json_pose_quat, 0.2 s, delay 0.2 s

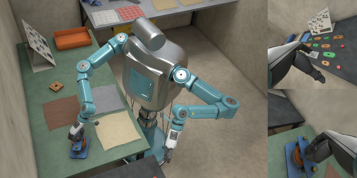R 603 -80 124, 0 0 -100, 98 -18 0, 31, tips 13 22 124, 20 68 125, 3 67 125. L 400 430 332, 0 0 -100, -88 -47 0, 96, tips 15 12 123, 21 -106 124, 4 -106 125. Base. Camera 1042 723 1512, -52 -44 -73, -67 74 3
{"right": {"position": [0.603, -0.080, 0.124], "rotation": [0.000, -0.767, -0.641, -0.003], "gripper": 0.031, "thumb": [0.013, 0.022, 0.124], "index": [0.020, 0.068, 0.125], "middle": [0.003, 0.067, 0.125]}, "left": {"position": [0.400, 0.430, 0.332], "rotation": [0.001, -0.857, 0.516, -0.001], "gripper": 0.096, "thumb": [0.015, 0.012, 0.123], "index": [0.021, -0.106, 0.124], "middle": [0.004, -0.106, 0.125]}, "base": [0.000, 0.000, 0.000]}

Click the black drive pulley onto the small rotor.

{"right": {"position": [0.604, -0.079, 0.119], "gripper": 0.016, "thumb": [0.019, 0.060, 0.110], "index": [0.020, 0.043, 0.116], "middle": [0.005, 0.056, 0.121]}}
